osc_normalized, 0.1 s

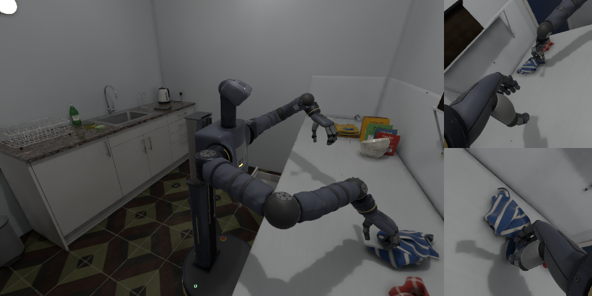R 673 -107 933, 3 0 -100, 100 0 3, 31, tips 15 24 125, 21 70 126, 4 70 125, -12 71 122, -28 73 109. L 452 216 1152, 14 -10 -98, -81 56 -17, 60, tips 15 -9 124, 21 -84 125, 4 -85 125, -12 -85 122, -28 -87 110. Base. Camera 417 -806 1525, -41 82 -41, 90 44 -1

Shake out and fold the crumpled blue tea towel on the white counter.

[0.004, 0.006, -0.032, 0.000, 0.000, 0.000, 0.33, 0.000, 0.000, 0.000, 0.000, 0.000, 0.000, 0.000, 0.000, 0.000, 0.000, 0.000, 0.000, 0.000, 0.000, 0.000, 0.000, 0.000, 0.000, 0.000, 0.000, 0.000, -0.25, 0.000, 0.000, 0.000, 0.000, 0.000, 0.000, 0.000, 0.000, 0.000, 0.000, 0.000, 0.000, 0.000, 0.000, 0.000, 0.000, 0.000, 0.000]
